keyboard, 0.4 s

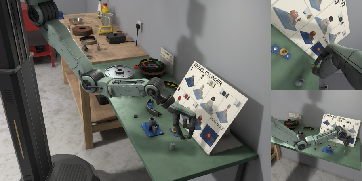R 237 775 967, 11 90 -41, 99 -7 10, 5, tips 19 40 148, 21 73 150, 8 54 76, -13 52 67. Base. Camera 1728, 1 49 87, 100 -2 0

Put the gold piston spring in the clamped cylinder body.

> a55 r21 w55 q1 x5
